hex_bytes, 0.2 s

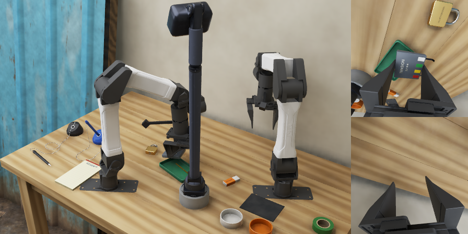R 325 861 1479, -3 100 -9, -100 -2 10, 75. L -16 926 1412, 9 100 0, 37 -4 93, 65. Camera 984, 0 49 87, 100 0 0

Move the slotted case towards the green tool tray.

8008008008008008000008059648248217CF9D331B
